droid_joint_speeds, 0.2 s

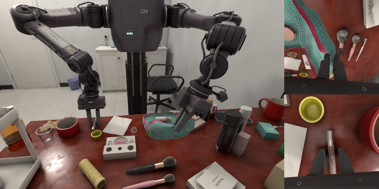R joints 88 54 -123 115 -51 -26 -35, 409 -228 15, 21 0 -98, -1 -100 0, 25. L joints 79 30 -85 66 -67 9 36, 612 92 131, 8 -42 -90, 100 1 9, 7. Torso joints 712. Base. Camera 960 -52 428, -89 8 -45, 9 100 -1

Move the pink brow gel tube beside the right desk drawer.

[0.00, -0.02, 0.01, 0.00, -0.01, -0.01, 0.03, 0.77, 0.00, 0.00, 0.00, 0.00, 0.00, 0.00, 0.00, 0.95, 0.000, 0.000, 0.000, 0.00]
